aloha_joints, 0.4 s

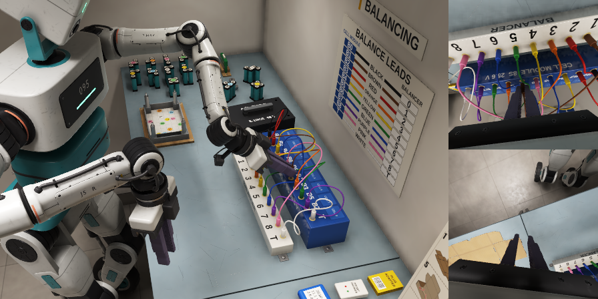R joints 112 60 -102 106 99 -91 45, 458 -300 193, 9 0 -100, 0 100 0, 24. L joints 101 7 -121 78 56 -74 110, 670 117 118, 68 35 -65, -46 89 0, 10. Torso joints 358. Base. Camera 730 -879 982, -19 75 -63, 97 25 0
[1.756, 0.125, -2.108, 1.353, 0.976, -1.293, 1.925, 0.08, 1.955, 1.043, -1.772, 1.846, 1.727, -1.583, 0.789, 0.19, 0.358, 0.000, 0.000, 0.000]

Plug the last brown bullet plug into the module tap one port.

[1.703, 0.106, -2.136, 1.316, 0.952, -1.259, 1.950, 0.00, 1.952, 1.034, -1.773, 1.834, 1.728, -1.582, 0.784, 0.19, 0.357, 0.000, 0.000, 0.000]
